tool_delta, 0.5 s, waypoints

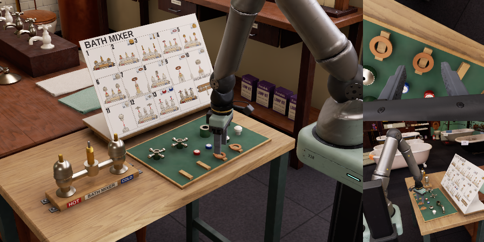R 115 803 1357, 0 100 0, -35 0 -94, 53. Base. Camera 1680, -1 47 89, 100 1 0

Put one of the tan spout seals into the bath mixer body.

R499500529500500500499 B500500500
